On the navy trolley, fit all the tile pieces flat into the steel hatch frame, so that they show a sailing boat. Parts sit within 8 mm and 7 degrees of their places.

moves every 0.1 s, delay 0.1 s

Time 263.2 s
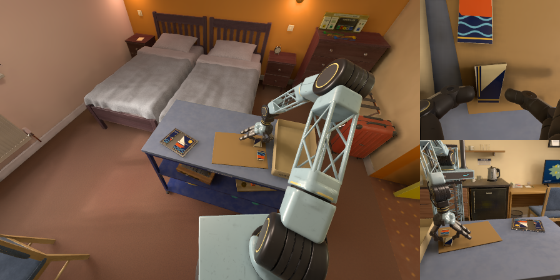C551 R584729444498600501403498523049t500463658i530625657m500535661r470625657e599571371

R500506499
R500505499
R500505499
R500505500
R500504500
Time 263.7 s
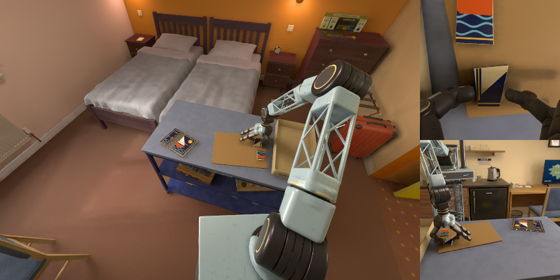C551 R584732444498600501403498523049t500463658i530625657m500535661r470625657e599573372

hold
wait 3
Rt500502499m500498499
Rt500505499m500495499
hold
Rm500495500
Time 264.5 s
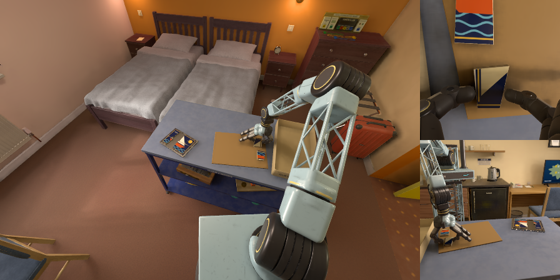C551 R584732444498600501403498523044t500465658i530625657m500532660r470625657e599574372

Rt500502500m500495500
Rt500504499i500499501m500496498
Rt500508498i500496504m500490496r500496503
Rt500511496i500492507m500485493r500493506
Rt500511496i500492507m500483493r500493506
R500500500t500511496i500492507r500492506
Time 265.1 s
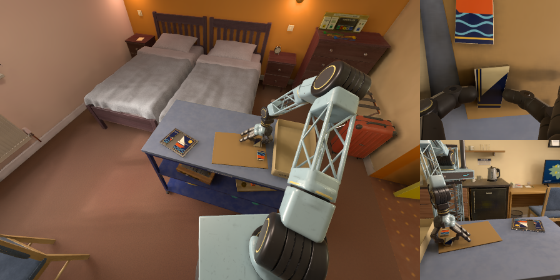C551 R584732444498600501403498523041t500467658i530620661m500531661r470620661e598574372

Ri500491507r500492506
Ri500492506m500483492r500492506
Rr500492505
Ri500503497r500508494
Ri500503497r500509494
